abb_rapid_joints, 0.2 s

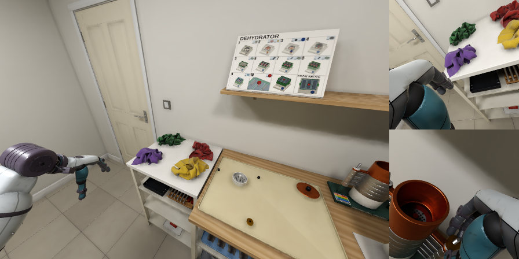R joints 74 58 -32 36 74 -65 -34, 760 -839 221, 3 0 -100, 100 -2 3, 25, tips 21 35 153, 34 80 155, 9 80 155. L joints -9 46 43 131 53 -91 15, 419 552 211, 0 0 -100, -98 -18 0, 119, tips 21 14 152, 30 -130 154, 6 -130 154. Torso joints 555. Base. Camera 136 23 684, 86 22 -47, 25 -97 0
T_ROB_R: MoveAbsJ [74.4,57.6,-32.4,35.9,73.8,-64.9,-33.6], vmax, fine, tool0;
T_ROB_R: g_MoveTo 25.0;
T_ROB_R: Set_thumb [21.3,34.8,152.9];
T_ROB_R: Set_index [34.2,80.2,154.7];
T_ROB_R: Set_middle [9.4,80.2,154.5];
T_ROB_L: MoveAbsJ [-9.3,46.0,42.9,131.3,52.9,-91.2,14.7], vmax, fine, tool0;
T_ROB_L: g_MoveTo 119.0;
T_ROB_L: Set_thumb [21.4,13.5,151.9];
T_ROB_L: Set_index [29.9,-129.6,153.6];
T_ROB_L: Set_middle [5.8,-130.1,154.5];
Set_torso [555.1];
Set_base [0.0,0.0,0.0];

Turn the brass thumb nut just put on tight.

T_ROB_R: MoveAbsJ [74.7,57.4,-32.4,35.4,73.8,-65.0,-34.2], vmax, fine, tool0;
T_ROB_R: g_MoveTo 20.5;
T_ROB_R: Set_thumb [21.2,35.8,152.9];
T_ROB_R: Set_index [34.1,77.4,154.7];
T_ROB_R: Set_middle [9.4,77.5,154.5];
